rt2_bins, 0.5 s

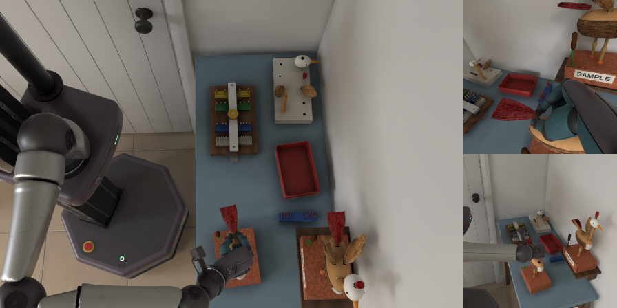R 523 -44 1003, -29 60 -74, 89 45 1, 0, tips 15 40 124, 16 55 126, 6 45 63, -10 43 56, -22 42 51. Base. Camera 569 -197 2178, -10 29 -95, 95 32 0

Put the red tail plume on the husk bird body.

0 127 128 125 128 129 127 255 128 128 128 128 128 128 128 128 128 128 128 128 128 128 128 128 128 128
